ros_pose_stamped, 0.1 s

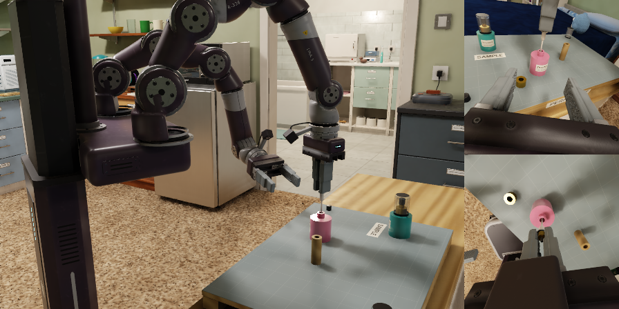R 407 -315 836, 0 0 -100, 1 -100 0, 11. L 409 -161 799, -3 -97 -24, -100 4 -1, 72. Base. Camera -283 -1084 1189, 48 84 -26, 86 -50 -2
right_pose: {position: {x: 0.4068, y: -0.3149, z: 0.8359}, orientation: {x: -1.000, y: -0.004, z: 0.000, w: 0.002}}
right_gripper: {position: 0.0108}
left_pose: {position: {x: 0.4090, y: -0.1610, z: 0.7986}, orientation: {x: 0.544, y: -0.570, z: 0.431, w: 0.440}}
left_gripper: {position: 0.0720}
base: {forward: 0.0000, left: 0.0000, turn_left: 0.000}

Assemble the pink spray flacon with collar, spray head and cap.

right_pose: {position: {x: 0.4067, y: -0.3153, z: 0.8096}, orientation: {x: -1.000, y: -0.004, z: -0.001, w: 0.001}}
right_gripper: {position: 0.0084}
left_pose: {position: {x: 0.4089, y: -0.1608, z: 0.7987}, orientation: {x: 0.544, y: -0.570, z: 0.431, w: 0.440}}
